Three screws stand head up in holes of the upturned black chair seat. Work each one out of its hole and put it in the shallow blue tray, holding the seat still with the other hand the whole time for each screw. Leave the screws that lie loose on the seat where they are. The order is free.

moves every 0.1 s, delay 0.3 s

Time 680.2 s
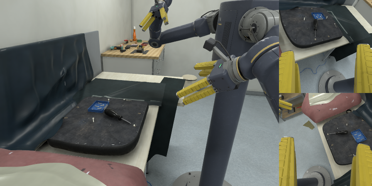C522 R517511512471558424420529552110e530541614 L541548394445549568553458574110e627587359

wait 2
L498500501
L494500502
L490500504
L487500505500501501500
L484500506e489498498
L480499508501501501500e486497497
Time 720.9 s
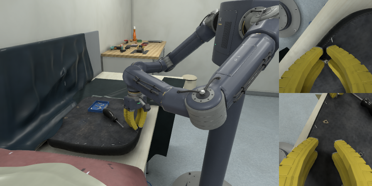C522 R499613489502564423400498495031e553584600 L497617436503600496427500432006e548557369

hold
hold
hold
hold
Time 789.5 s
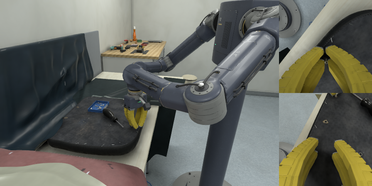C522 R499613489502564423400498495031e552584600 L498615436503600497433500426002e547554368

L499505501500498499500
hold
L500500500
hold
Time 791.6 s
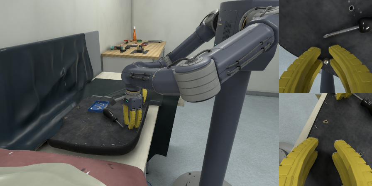C522 R499613489502564423400498495031e552584600 L491616438495600498474500597015e537534368

L503500506500560500500
L504500506500559499500e492481504
L505500505500559499500e492480505
L506500503501559500500
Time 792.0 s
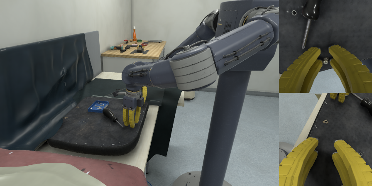C522 R499613489502564423400498495031e552584600 L492616441495600503559501581015e535527369

L508500502501560499500
L507500500500560499500
L506500498500559500500
L507501496500559500500
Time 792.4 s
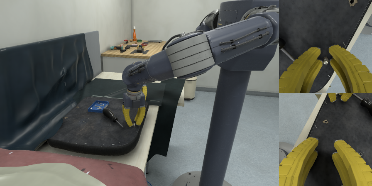C522 R499613489502564423400498495031e552584600 L495616442500600505600500505015e532519371

L506501496500560500500
L504501495500559499500
L503500493499557499500
L502500494499551500485
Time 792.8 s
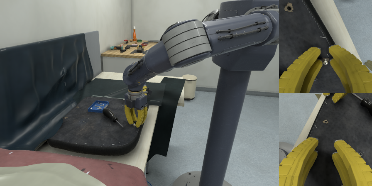C522 R499613489502564423400498495031e552584600 L497617441503600504575500433015e530514372

L501500496500534500500
L499500497500517500500
L499500499500507500500
hold
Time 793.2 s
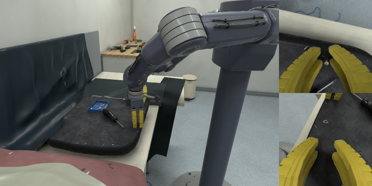C522 R499613489502564423400498495031e552584600 L499617439505600500502500400015e527507376

hold
hold
L500501500
hold
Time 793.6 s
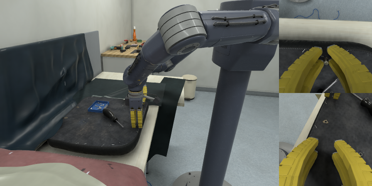C522 R499613489502564423400498495031e552584600 L498616438505600500495500400009e527506376

hold
hold
L500503503500478499500
L499503506500456499500
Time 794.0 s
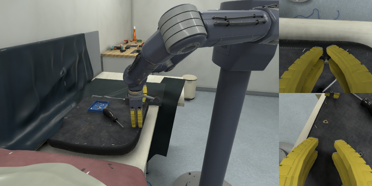C522 R499613489502564423400498495031e552584600 L498616438505600500495500400006e527506376

L498503507500445500500
L496503507501441500500
L495504506501439500500
L494504504501440500500e505517494
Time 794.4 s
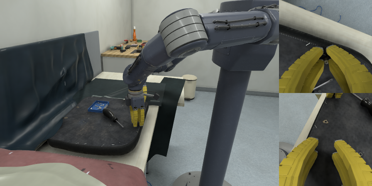C522 R499613489502564423400498495031e552584600 L498616440505600501536500407005e528508375

L493504503501440500500
L492504501501439500500
L493504498501439500500
L493505497501439500500
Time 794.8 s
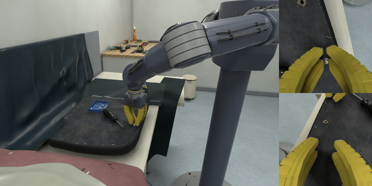C522 R499613489502564423400498495031e552584600 L495616442501600505598500480004e530516372

L494505495500439500500
L495505494500439500500
L497505493500439501500
L499505492500439501500
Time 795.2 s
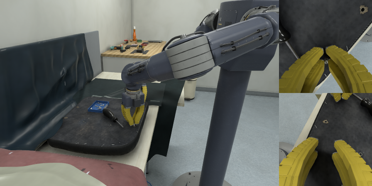C522 R499613489502564423400498495031e552584600 L492615442497600504577500563003e533524370

L501505492500440500500
L502505492500440500500
L504505493500439500500
L506505494500439500500
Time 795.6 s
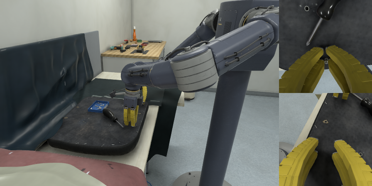C522 R499613489502564423400498495031e552584600 L491615439495600500510500599003e536529368

L507505495500439500500
L508505496499439500500e507518501
L509505498499439499500e506518502
L509505500500439499500
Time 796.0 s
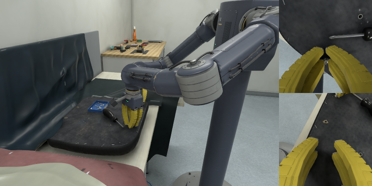C522 R499613489502564423400498495031e552584600 L492615435496600497421499562003e540539366

L509505502500440500500
L508505504500440500500
L507505505500443499500
L505505505500449499510
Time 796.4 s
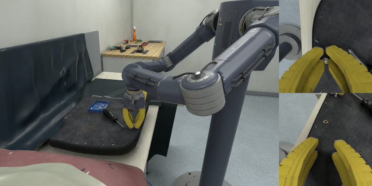C522 R499613489502564423400498495031e552584600 L495615434500600495403499477003e544547367

L503505504500465499508
L502506503500481499500
L501507501500492499500
hold
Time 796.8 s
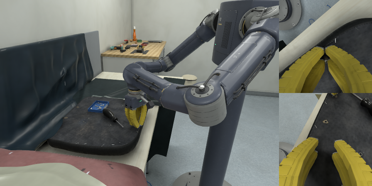C522 R499613489502564423400497495031e552584600 L498615436503600497437499422000e546554368

hold
hold
hold
hold
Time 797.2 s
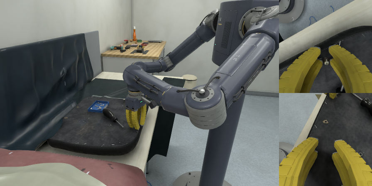C522 R499613489502564423400498495031e552584600 L498616436504600497446500416015e547556369

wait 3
L500500500
hold
hold
L498500498500522500500
L496499496500544500500
L493499495500555500500
L493500497500558500500
L492500499500559500500
